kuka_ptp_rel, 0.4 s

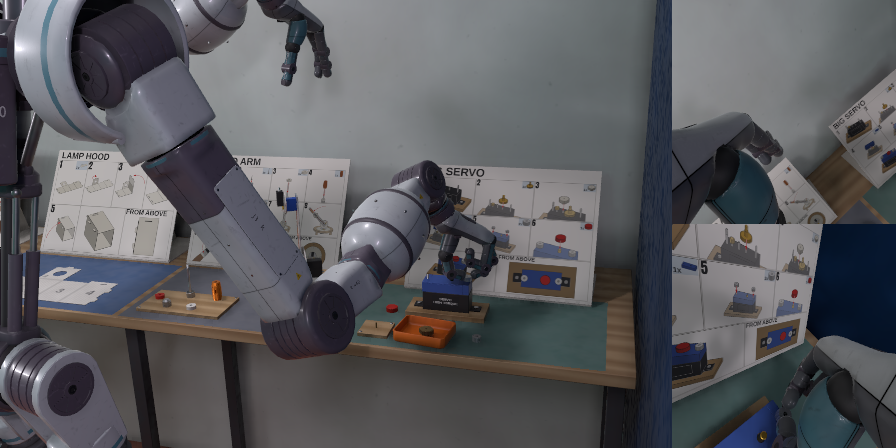R joints 26 21 -2 94 -6 -86 52, 686 -444 81, 0 3 -100, 62 -78 -2, 2, tips 24 42 133, 27 73 135, 8 56 78. L joints 85 15 -58 109 43 -114 69, 636 -94 513, 0 0 -100, -100 0 0, 119, tips 21 14 152, 30 -130 154, 6 -130 154. Torso joints 553. Base. Camera -726 -1016 704, 80 51 -31, 52 -85 -5

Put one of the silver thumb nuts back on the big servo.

R: PTP_REL {A1 8.66, A2 -8.44, A3 2.46, A4 -11.18, A5 -16.93, A6 -18.91, A7 28.39}
R: GRIP(0.3)
L: PTP_REL {A1 -0.05, A2 -0.01, A3 -0.02, A4 0.17, A5 0.00, A6 -0.11, A7 0.12}
